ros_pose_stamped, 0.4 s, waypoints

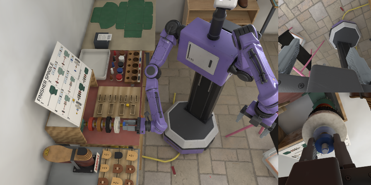R 644 -136 96, 65 -76 0, 74 62 26, 35. L 424 413 492, 0 0 -100, 0 -100 0, 94. Camera 1018 396 1347, -40 -41 -82, -68 73 -4
right_pose: {position: {x: 0.6443, y: -0.1357, z: 0.0961}, orientation: {x: 0.380, y: 0.596, z: -0.210, w: 0.676}}
right_gripper: {position: 0.0346}
left_pose: {position: {x: 0.4243, y: 0.4134, z: 0.4919}, orientation: {x: 1.000, y: 0.000, z: 0.000, w: 0.000}}
left_gripper: {position: 0.0940}

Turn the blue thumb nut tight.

right_pose: {position: {x: 0.6431, y: -0.1375, z: 0.0961}, orientation: {x: 0.616, y: 0.352, z: 0.130, w: 0.692}}
right_gripper: {position: 0.0278}
left_pose: {position: {x: 0.4232, y: 0.4128, z: 0.4926}, orientation: {x: 1.000, y: -0.001, z: 0.000, w: 0.000}}
